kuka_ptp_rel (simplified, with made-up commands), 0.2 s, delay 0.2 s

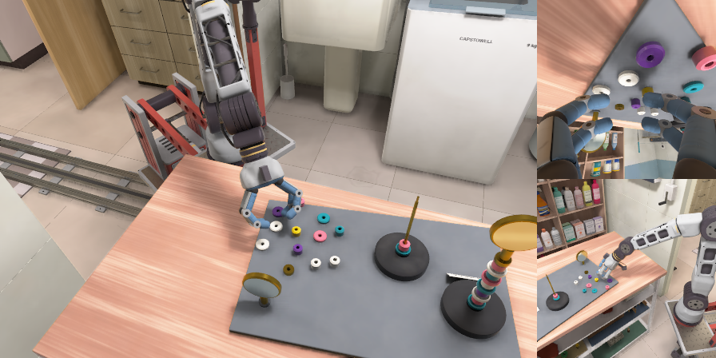R joints 24 0 122 14 19 -109, 816 -200 905, 60 -18 -78, 29 96 0, 40, tips 18 -28 131, 18 28 131, -18 28 131, -18 -27 131. Torso joints 166. Base. Camera 1261 -529 1607, -57 41 -71, 64 76 -7

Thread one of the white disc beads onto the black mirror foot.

PTP_REL {A1 -0.01, A2 0.66, A3 0.94, A4 1.41, A5 -1.54, A6 -1.46}
GRIP(30.9)
SET_thumb({thumb_x 0.0, thumb_y 2.5, thumb_z 0.0})
SET_index({index_x 0.0, index_y -4.4, index_z -0.4})
SET_middle({middle_x 0.0, middle_y -3.6, middle_z -0.6})
SET_ring({ring_x 0.0, ring_y 3.2, ring_z -0.5})
